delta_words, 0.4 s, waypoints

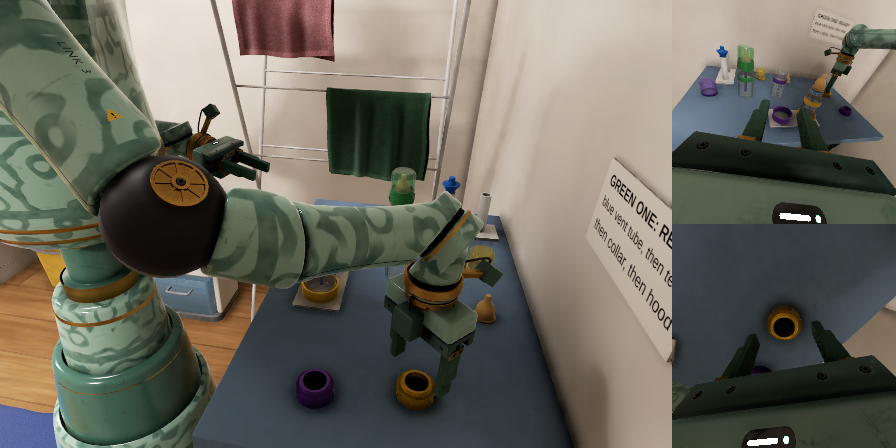R 120 446 416, -1 100 0, 57 1 -82, 74. L -157 330 825, 89 16 -42, -43 0 -90, 40. Base. Camera 502, 1 48 88, 100 -2 0

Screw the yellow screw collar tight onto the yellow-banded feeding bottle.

R right 1 down 39 tipaway 0 L right 0 tipaway 0 B500500500
